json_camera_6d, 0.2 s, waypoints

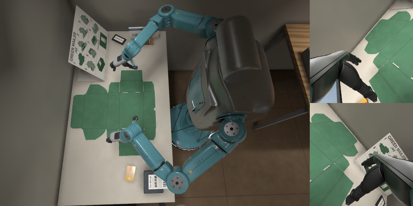R -200 -219 1170, 10 22 97, -99 7 8, 96, tips 15 -12 123, 21 106 124, 4 106 125. L -186 202 1031, 10 40 91, 100 -5 -8, 96, tips 15 12 123, 21 -106 124, 4 -106 125. Base. Camera 1218, 3 -32 -95
{"right": {"position": [-0.200, -0.219, 1.170], "rotation": [0.051, 0.973, -0.226, -0.994, 0.071, 0.081], "gripper": 0.096, "thumb": [0.015, -0.012, 0.123], "index": [0.021, 0.106, 0.124], "middle": [0.004, 0.106, 0.125]}, "left": {"position": [-0.186, 0.202, 1.031], "rotation": [-0.011, -0.915, 0.403, 0.995, -0.049, -0.084], "gripper": 0.096, "thumb": [0.015, 0.012, 0.123], "index": [0.021, -0.106, 0.124], "middle": [0.004, -0.106, 0.125]}, "base": [0.000, 0.000, 0.000]}

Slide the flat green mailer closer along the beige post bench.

{"right": {"position": [-0.203, -0.203, 1.222], "rotation": [0.034, 0.975, -0.219, -0.994, 0.056, 0.094], "gripper": 0.096, "thumb": [0.015, -0.012, 0.123], "index": [0.021, 0.106, 0.124], "middle": [0.004, 0.106, 0.125]}, "left": {"position": [-0.188, 0.222, 1.081], "rotation": [-0.030, -0.911, 0.411, 0.994, -0.071, -0.085], "gripper": 0.096, "thumb": [0.015, 0.012, 0.123], "index": [0.021, -0.106, 0.124], "middle": [0.004, -0.106, 0.125]}, "base": [0.000, 0.000, 0.000]}
